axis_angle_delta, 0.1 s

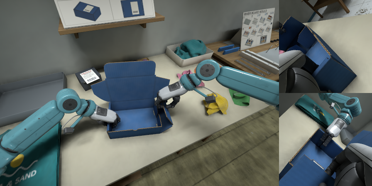R 464 -102 909, 0 10 -99, -3 99 10, 1, tips 17 32 108, 19 51 108, 6 45 63. L 423 131 828, 10 1 -99, -7 100 0, 3, tips 14 -36 124, 20 -55 125, 4 -55 124. Base. Head 0 47. Camera 160 0 1328, 68 0 -73, 0 -100 0

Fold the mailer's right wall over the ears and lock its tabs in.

right position: -0.2 1.7 1.0; rotation: 0.99 0.10 0.01 4.7; gripper: 0.0; thumb: 0.1 1.3 -0.9; index: 0.4 -1.6 -1.3; middle: 0.0 0.0 0.0
left position: 0.0 -0.2 -0.2; rotation: -0.53 0.32 -0.78 0.4; gripper: 0.0; thumb: 0.1 -3.0 -1.3; index: 0.0 1.9 -0.9; middle: 0.0 0.6 -0.3
base: 0.0 0.0 0.0
